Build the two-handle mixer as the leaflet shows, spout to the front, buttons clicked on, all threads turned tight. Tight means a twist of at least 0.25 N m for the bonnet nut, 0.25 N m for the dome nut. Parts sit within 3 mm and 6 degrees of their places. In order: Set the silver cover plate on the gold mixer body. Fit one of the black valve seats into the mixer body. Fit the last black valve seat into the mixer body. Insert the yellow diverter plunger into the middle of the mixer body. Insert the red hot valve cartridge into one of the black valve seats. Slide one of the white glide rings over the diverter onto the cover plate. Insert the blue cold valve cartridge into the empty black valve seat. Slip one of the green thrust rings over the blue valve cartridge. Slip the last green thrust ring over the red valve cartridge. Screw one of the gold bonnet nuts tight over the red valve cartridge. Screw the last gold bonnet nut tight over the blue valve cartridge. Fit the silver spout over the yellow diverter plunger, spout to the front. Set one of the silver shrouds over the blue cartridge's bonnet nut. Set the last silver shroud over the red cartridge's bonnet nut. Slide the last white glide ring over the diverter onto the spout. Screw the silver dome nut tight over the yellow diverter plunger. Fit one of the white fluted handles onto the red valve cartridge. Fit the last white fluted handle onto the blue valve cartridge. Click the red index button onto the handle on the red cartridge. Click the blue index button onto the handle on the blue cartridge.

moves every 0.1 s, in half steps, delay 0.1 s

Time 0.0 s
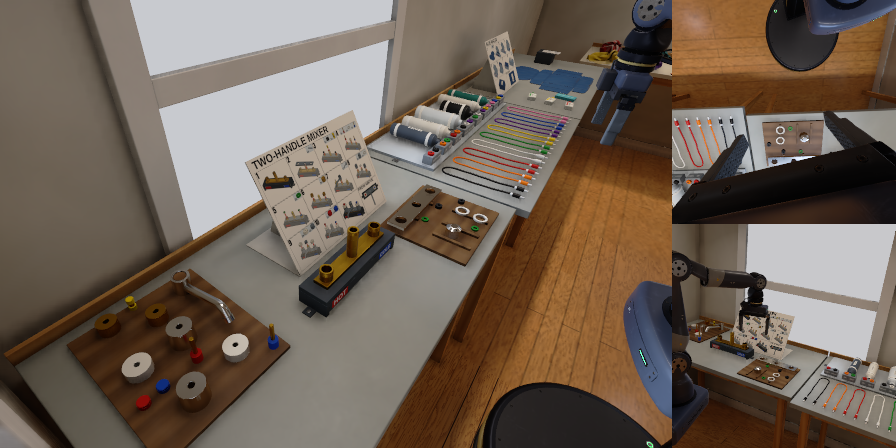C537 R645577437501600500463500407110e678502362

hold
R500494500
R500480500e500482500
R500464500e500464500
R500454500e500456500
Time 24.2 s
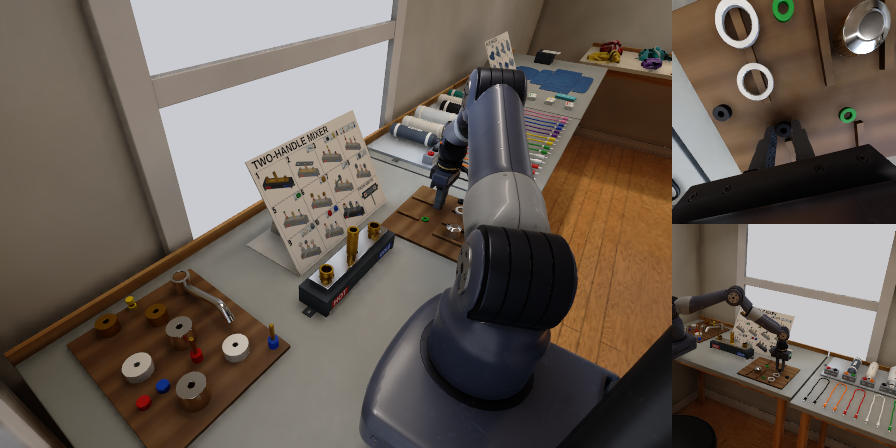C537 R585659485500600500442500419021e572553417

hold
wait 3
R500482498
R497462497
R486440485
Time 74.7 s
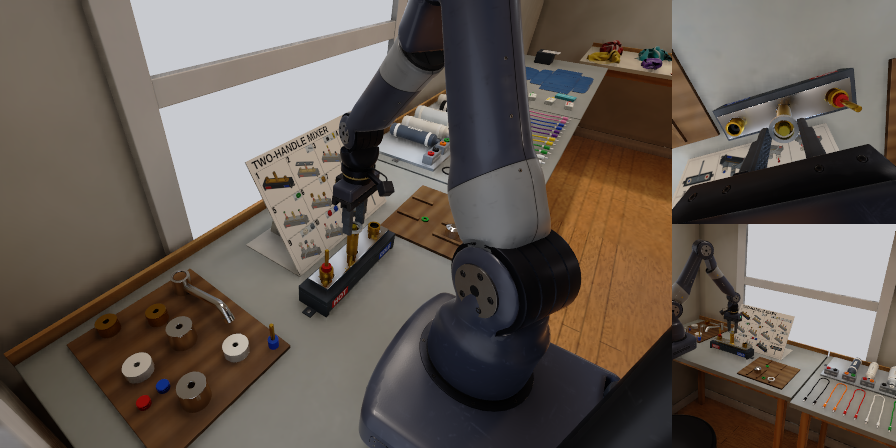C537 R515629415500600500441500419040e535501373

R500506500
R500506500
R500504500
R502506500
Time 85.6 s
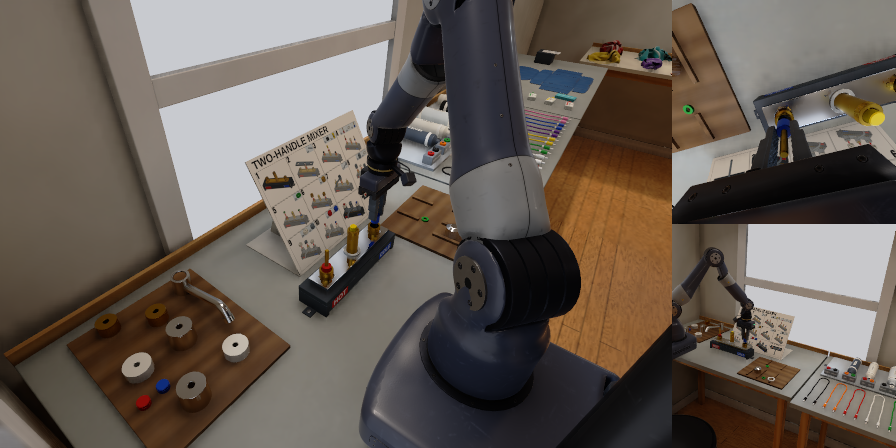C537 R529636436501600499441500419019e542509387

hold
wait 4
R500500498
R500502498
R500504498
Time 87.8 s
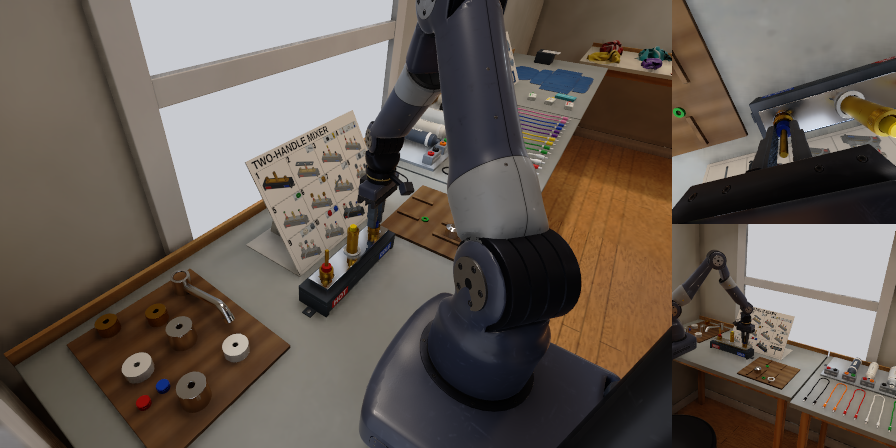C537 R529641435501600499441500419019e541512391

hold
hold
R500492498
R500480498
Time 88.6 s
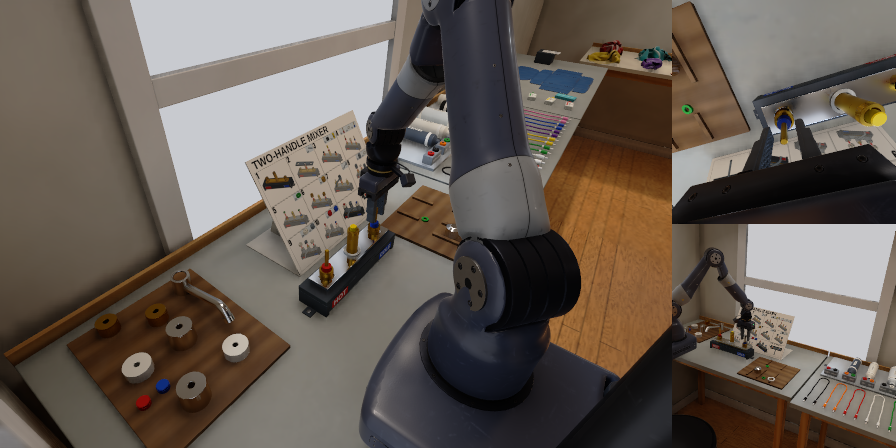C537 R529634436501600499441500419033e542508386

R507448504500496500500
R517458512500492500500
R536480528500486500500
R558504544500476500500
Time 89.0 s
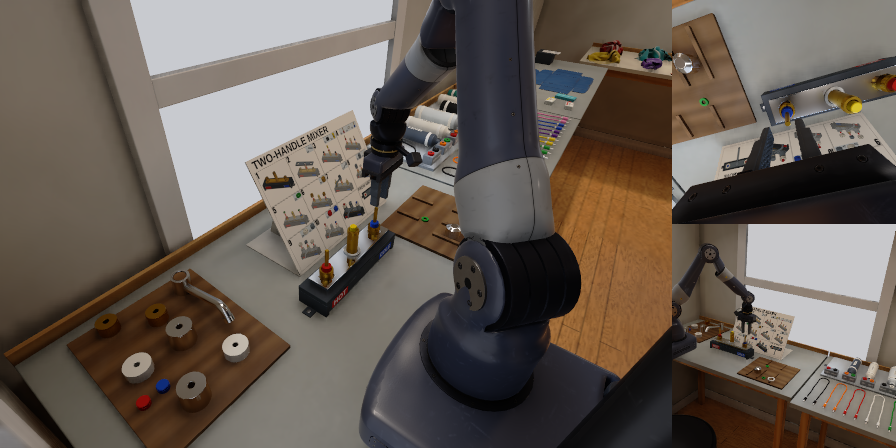C537 R531623437501600500444500417033e544503380

R570524553500470500500
R571536555500470500500
R568544554500472500500
R566548552500474500500
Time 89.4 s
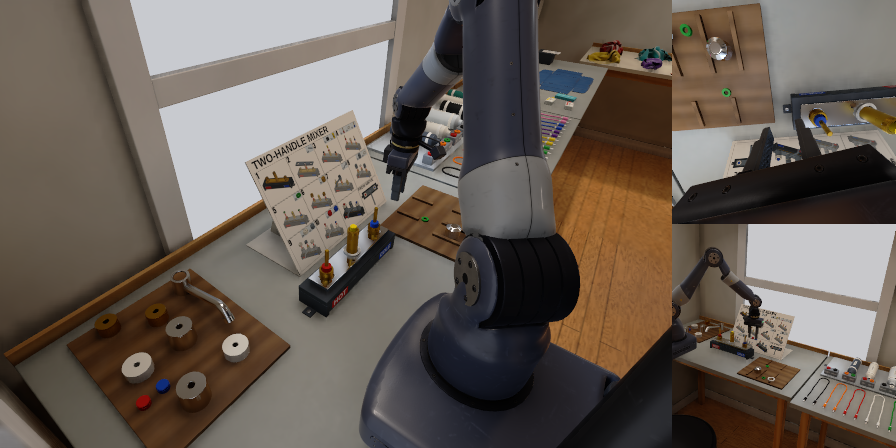C537 R545627448500600499462499408033e551509389

R565552550502474500500
R563556547502474500500
R558558546502474500500
R553558543502476500500
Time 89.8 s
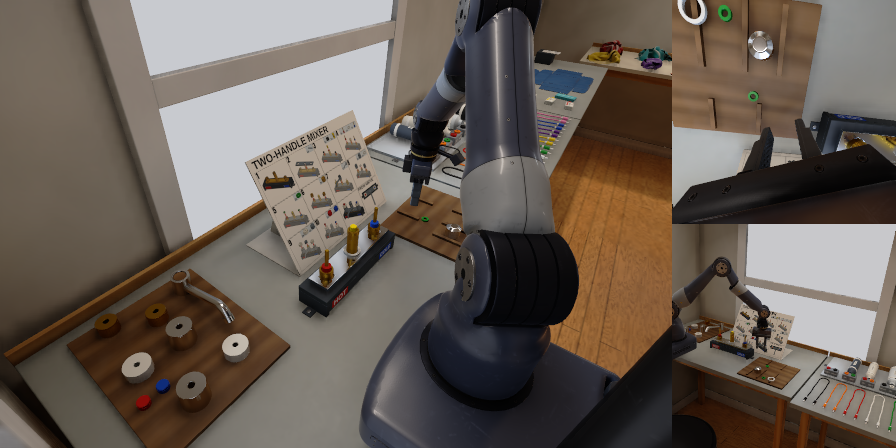C537 R559639459500600499481499402033e558520400

R547556534502480500500
R535550525500486500500
R523538517500492500500
R512528507502496500500
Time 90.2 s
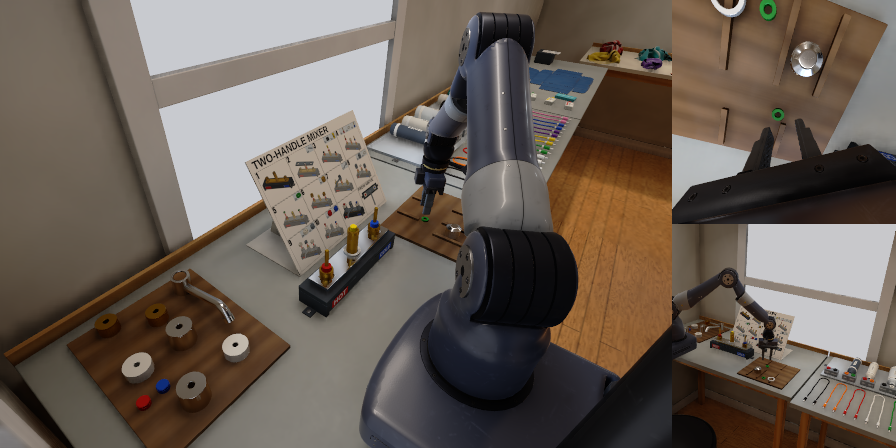C537 R570651467500600499496499400033e564532409

R504516501
hold
hold
hold
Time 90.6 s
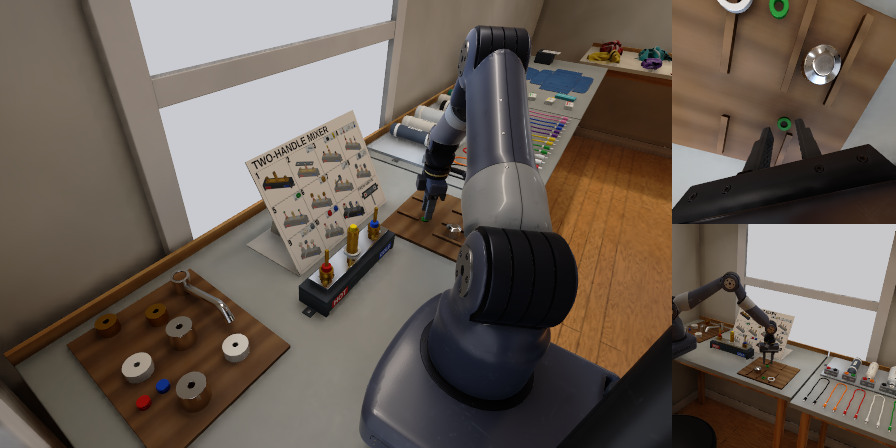C537 R571656468500600500498500400033e565536411

hold
hold
R498498499
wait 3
R500508498
R500518498
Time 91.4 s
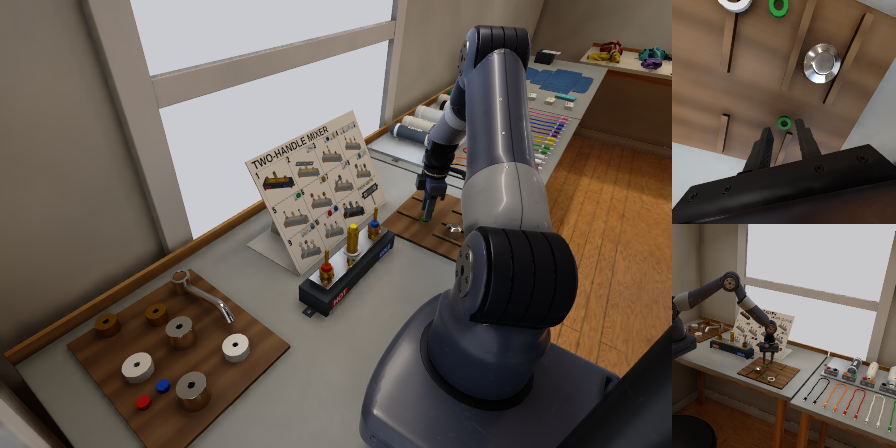C537 R571655468500600500498500400033e565536411

R500520498
R501516498
R501510498
R500506498
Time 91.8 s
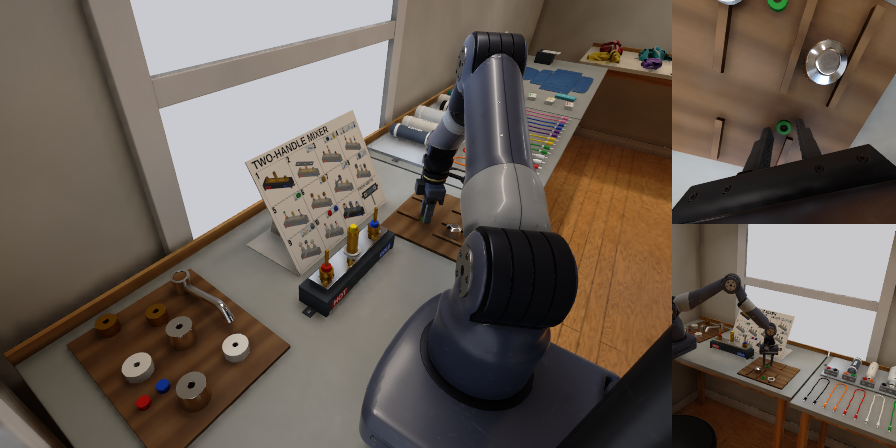C537 R571660468500600500498500400033e565539412

hold
hold
R500500498500498500476
hold
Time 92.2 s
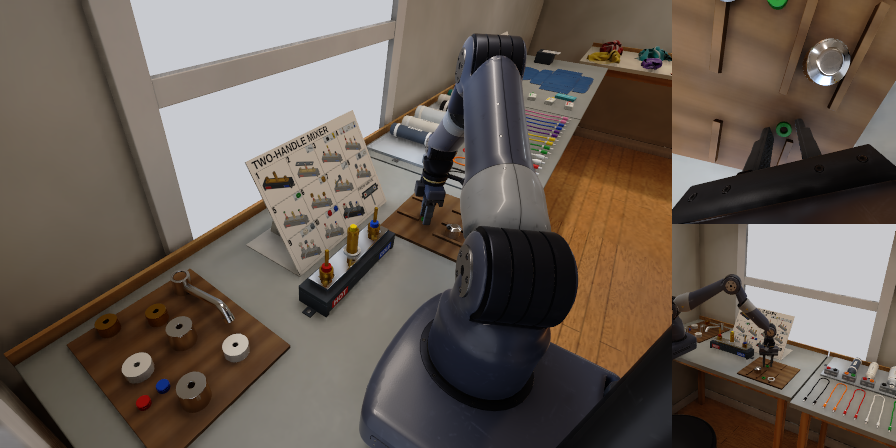C537 R571660468500600500498500400033e565539412

hold
hold
hold
hold
R500484500
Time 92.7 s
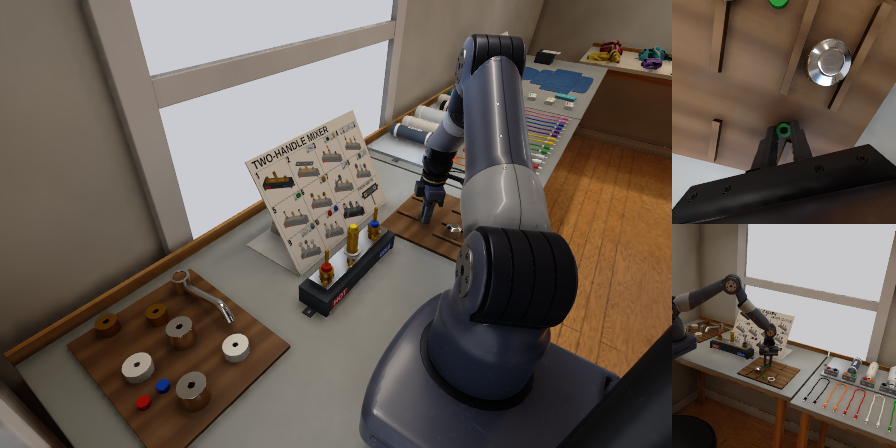C537 R571661468500600500499500400020e565539412

R500466498500502500500
R491446490500504498500
R479430482500508498500
R462426470500516500500
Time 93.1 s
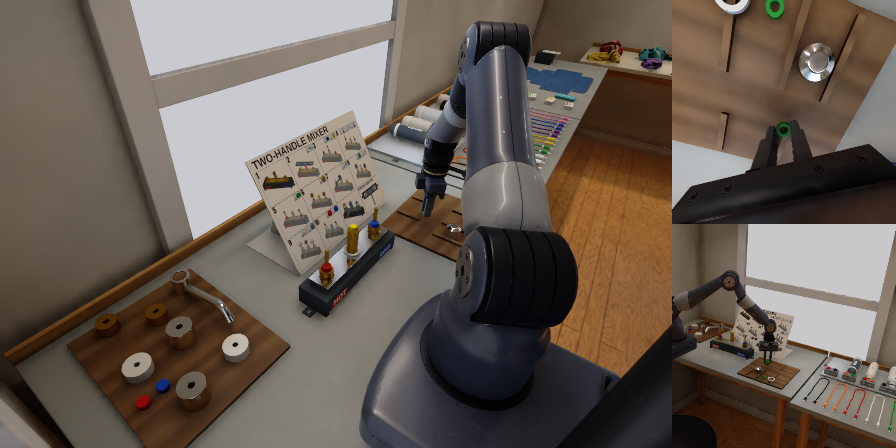C537 R570652467501600500497500400020e564534410

R449430459500522500500
R441436452498524500500
R438440449498524500500
R436446447500526500500
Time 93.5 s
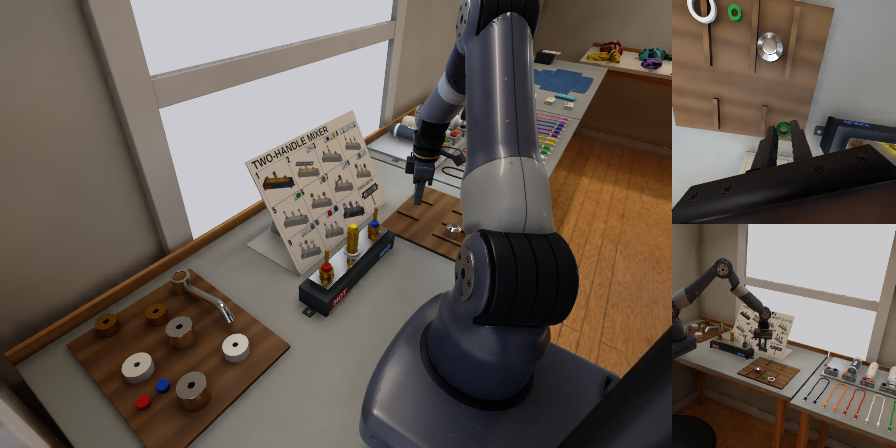C537 R558637458501600499480500402020e558520400

R434450446500528502500
R431454444499530502500
R431460444498528500500
R432468446500528500500
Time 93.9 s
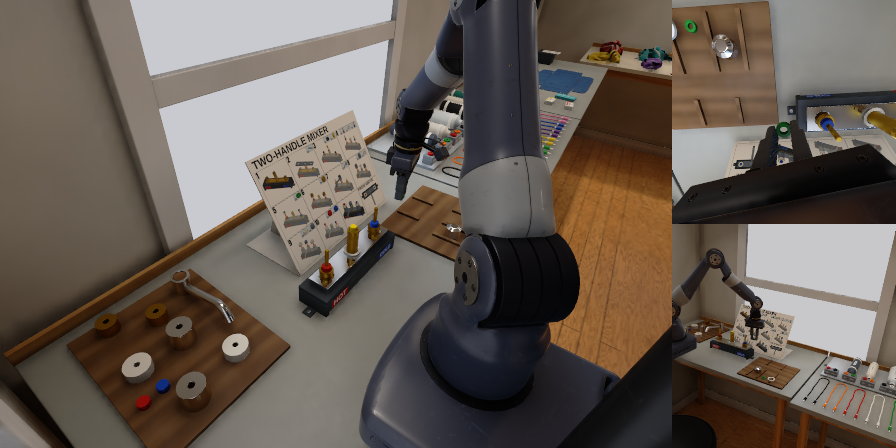C537 R543627447500600500459500409020e551509389

R436476447500528500500
R449494457498522500500
R462510470498516500500
R480518484500508502500
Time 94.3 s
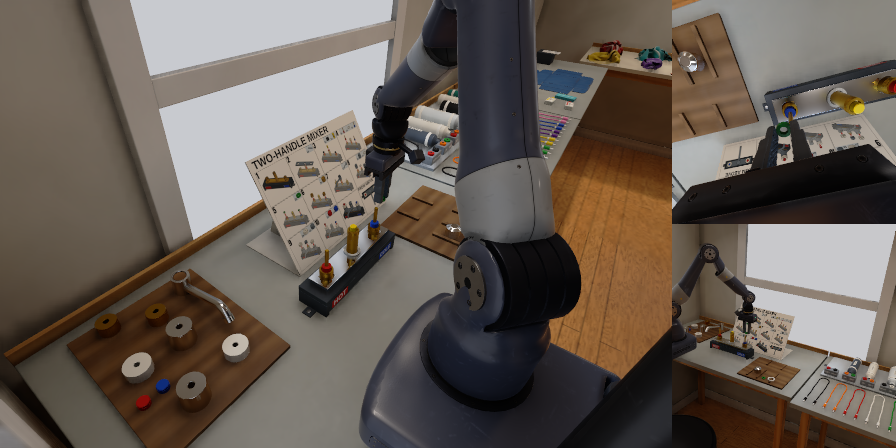C537 R531623437501600499443500418020e544504381

R494518493
hold
R502502500
R502500500
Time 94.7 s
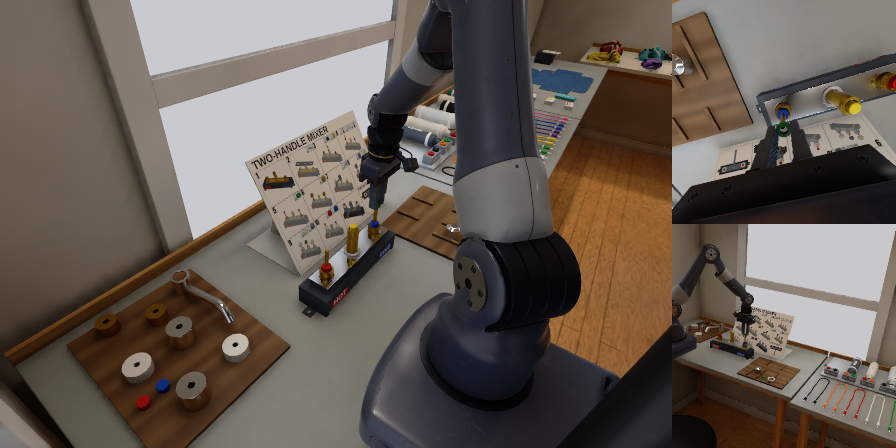C537 R529626435500600500442500419020e543504382

hold
hold
hold
R500500500
hold
R502500500
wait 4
R500502500
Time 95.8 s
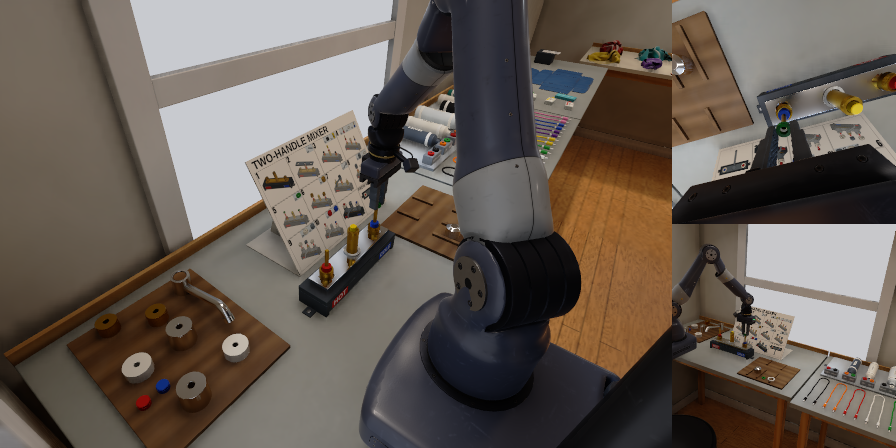C537 R529627435500600500442500419020e543505382

R500504500
R500504500
R500504500
R500506500
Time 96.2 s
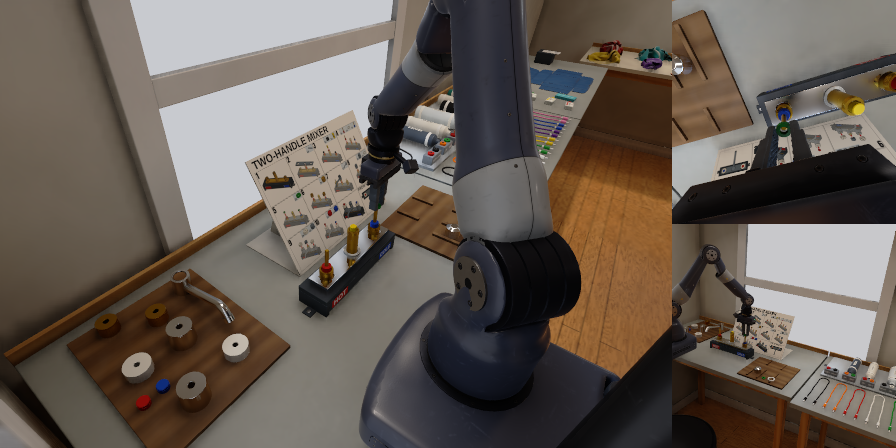C537 R529628436500600500442500419020e543505382

R501506498
R501504498
R500504500
R500508500
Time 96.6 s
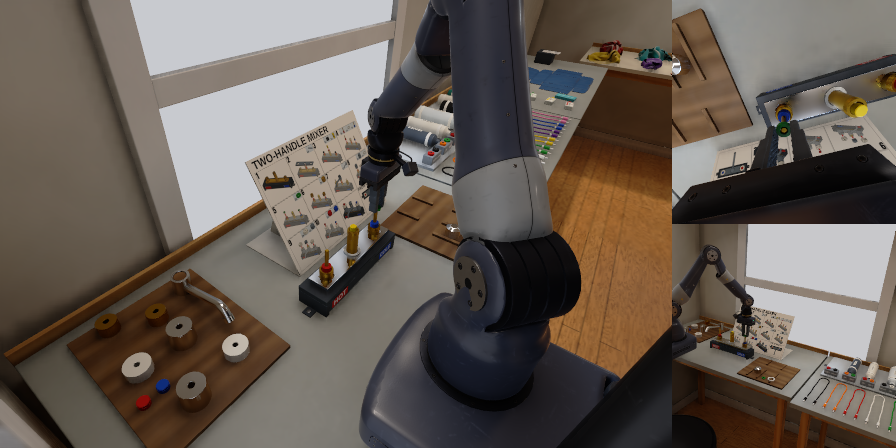C537 R529629436500600500442500419020e543506383

R500510498
R501512498
R501512498
R502510500
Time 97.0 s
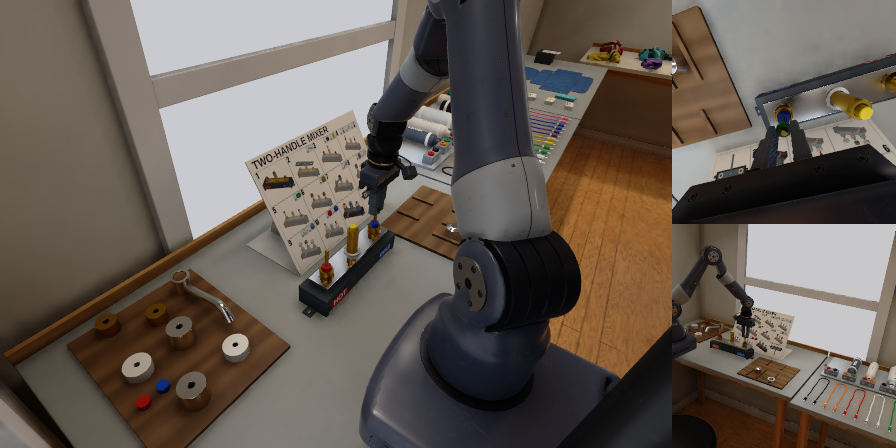C537 R529631436500600500442500419020e542507385

R500510500
R500510500
R500510498
R501510498
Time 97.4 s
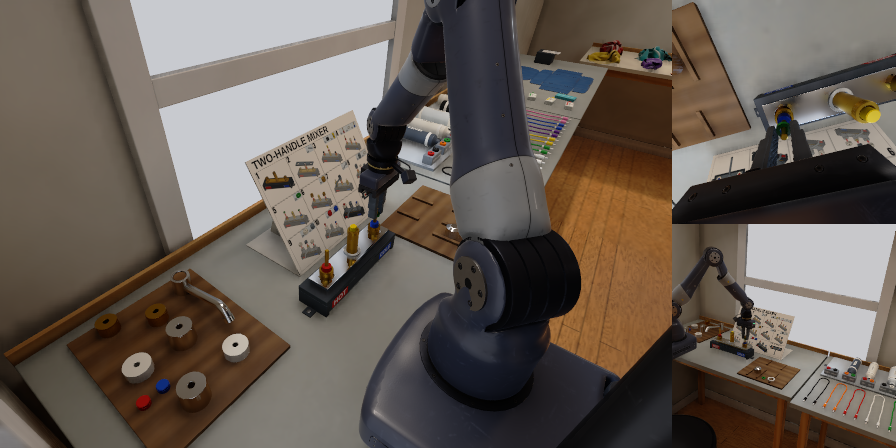C537 R529634436500600500442500419020e542508386

R501510498
R500510500
R500510500
R500510500
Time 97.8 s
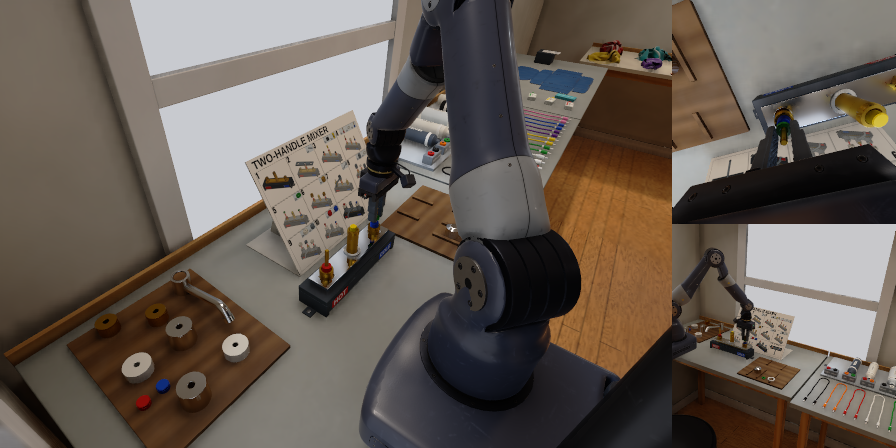C537 R529636436500600500442500419020e541509388

R501510498
R501508498
R500506500
R500502500
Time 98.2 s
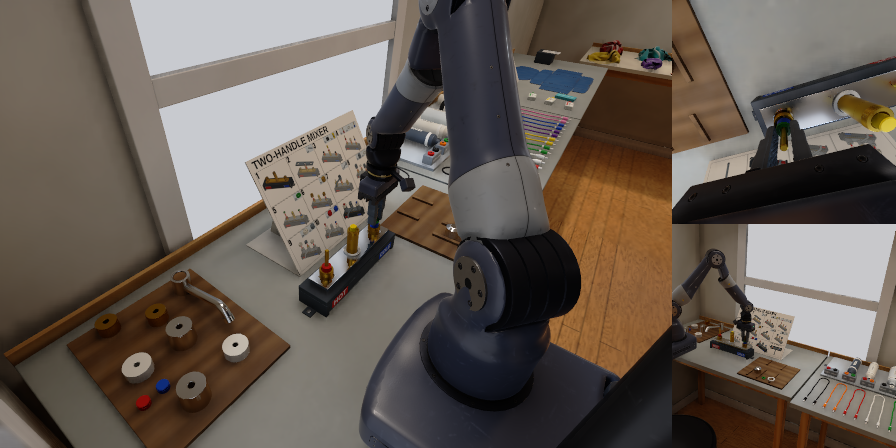C537 R529639436500600500442500419020e541510389

hold
hold
R502500500500500500513
hold
R500500498
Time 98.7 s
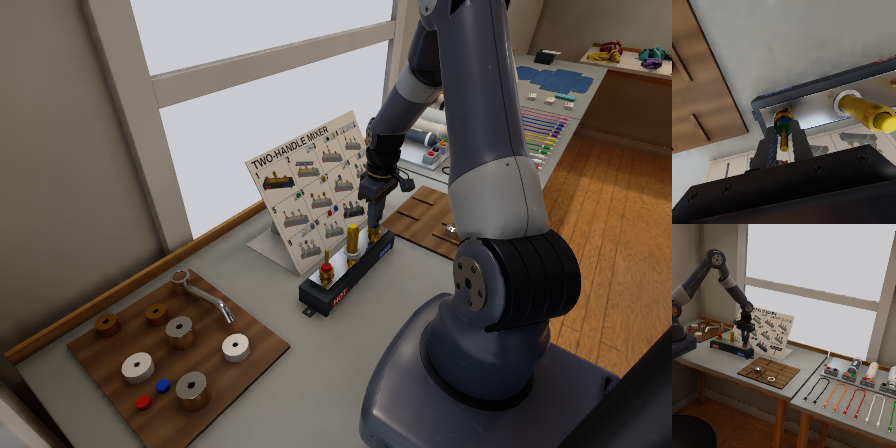C537 R529639436500600500442500419026e541511389

hold
R500496498
R502488500
R502476500
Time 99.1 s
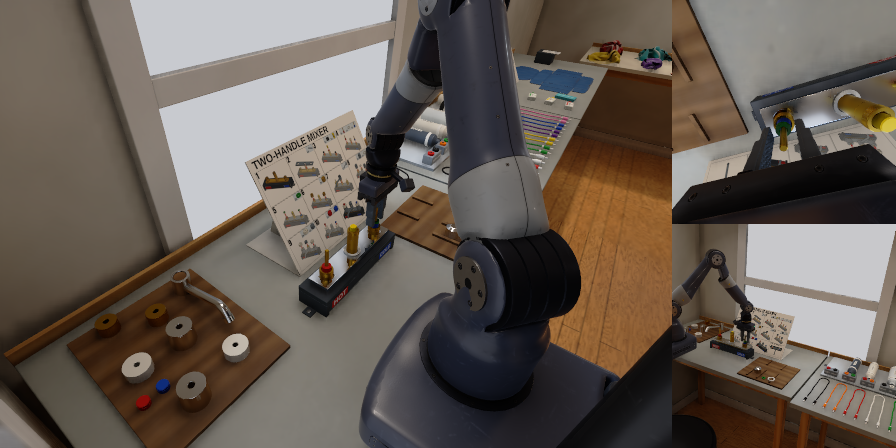C537 R529638436500600500442500419033e541511389

R500462500
R500452498
R500450498
R506450501500498500503
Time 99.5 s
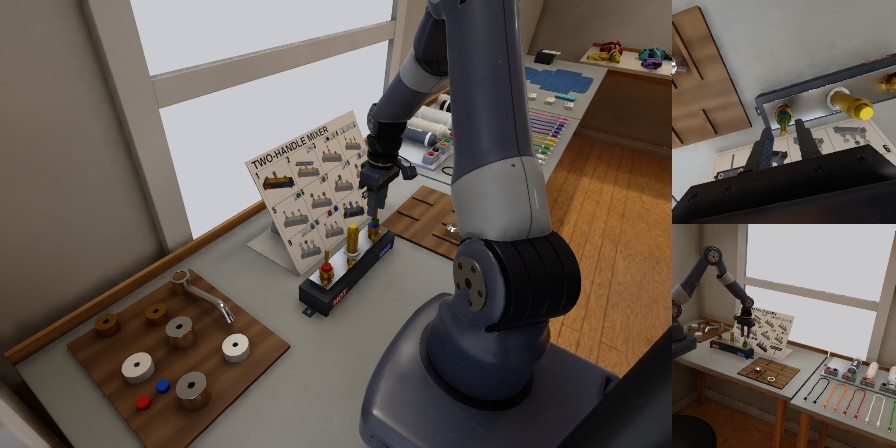C537 R529630436500600500442500419033e542507385

R522452507500492500500
R542460513500484500500
R564478518500474500500
R579498522500466500500
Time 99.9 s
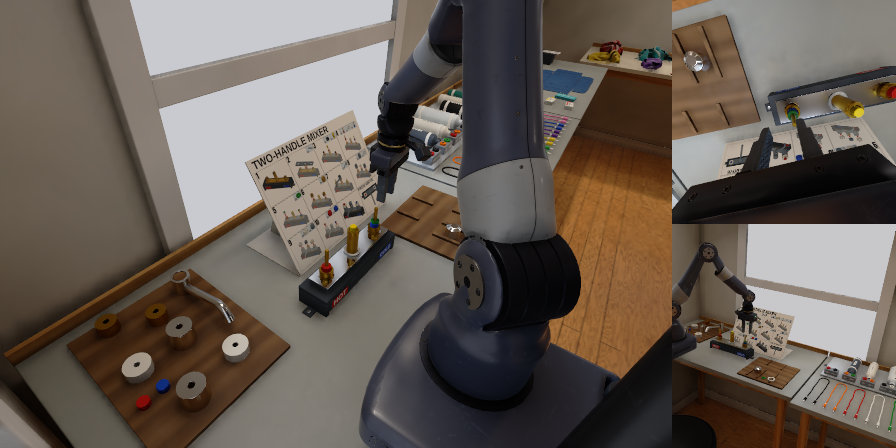C537 R536621438500600500449500414036e546502379

R586512525500464498500
R587518527500464498500
R584524525500464500500
R584528525500464500500
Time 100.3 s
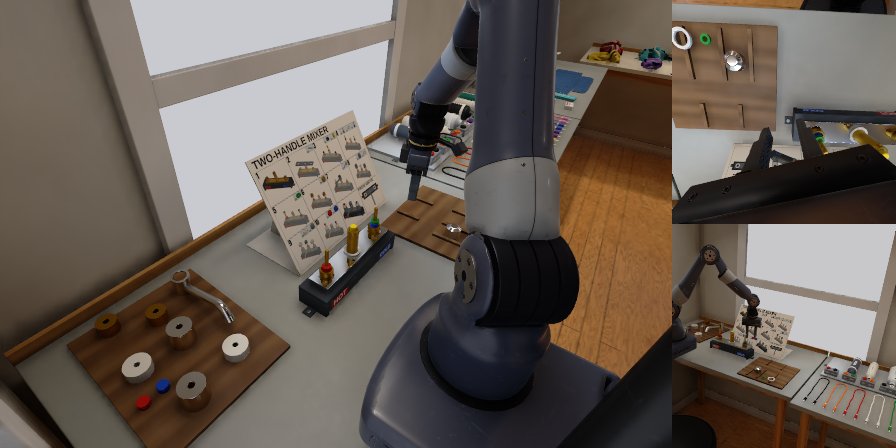C537 R554623443500600499475499403036e554504383

R584530525500464500500
R584534525502462500500
R586538525502462500500
R584540525500464498500
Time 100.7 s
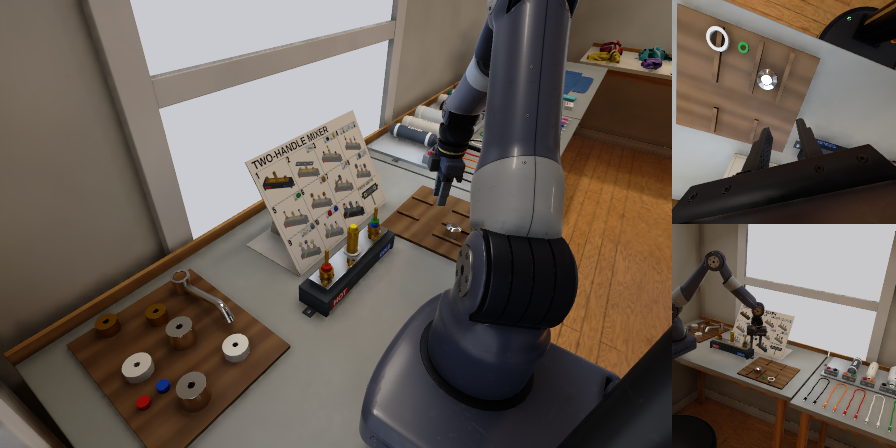C537 R573631449500600499503499400036e564510390

R586542525500464498500
R584546525502464500500
R582550524502464500500
R577554523502466500500
